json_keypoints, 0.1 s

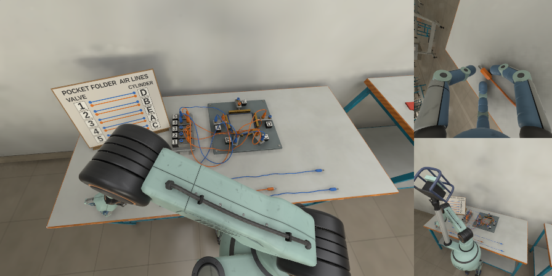R 172 649 826, -1 71 -71, 1 -71 -71, 32, tips 0 -24 146, 21 12 146, -21 12 146. Base. Head -5 60. Camera 35 205 1551, 50 -4 -87, -9 -100 0
{"arm": {"points": [173.4, 563.8, 910.9, 172.2, 667.0, 844.4, 172.6, 630.4, 807.8], "thumb": [0.0, -23.8, 146.2], "index": [20.9, 11.8, 146.2], "middle": [-20.7, 12.0, 146.3]}, "base": [0.0, 0.0, 0.000], "head": [-0.087, 1.046]}

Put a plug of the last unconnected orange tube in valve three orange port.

{"arm": {"points": [172.6, 567.7, 904.8, 171.7, 663.5, 830.9, 171.9, 642.1, 809.3], "thumb": [0.0, -13.7, 146.2], "index": [11.4, 7.1, 146.2], "middle": [-11.1, 6.3, 146.2]}, "base": [0.0, 0.2, 0.000]}
